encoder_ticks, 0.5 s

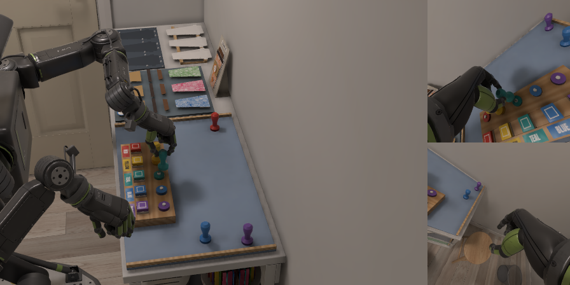R joints 107 99 -71 134 -92 90 -138, 325 -382 1029, 0 0 -100, 99 -13 0, 27, tips 15 18 124, 15 76 126, 6 43 74, -10 40 66, -22 39 59. L joints 94 23 -89 112 57 -90 89, 471 14 923, 1 -1 -100, -100 0 -1, 10, tips 15 -29 124, 16 -63 125, 7 -45 62, -11 -43 56, -22 -42 51. Torso joints 330. Base. Camera 368 -1354 2046, 14 77 -62, 98 -17 1
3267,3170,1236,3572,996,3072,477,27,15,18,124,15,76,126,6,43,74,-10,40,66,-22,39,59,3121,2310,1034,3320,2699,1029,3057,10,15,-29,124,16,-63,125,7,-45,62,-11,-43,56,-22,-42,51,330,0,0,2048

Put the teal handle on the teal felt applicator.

3267,3170,1235,3573,996,3072,478,26,15,18,125,16,76,126,6,43,74,-10,40,66,-22,40,59,3120,2287,1038,3335,2702,1005,3087,0,17,-42,120,18,-50,121,7,-45,62,-10,-43,56,-21,-41,52,330,0,0,2048
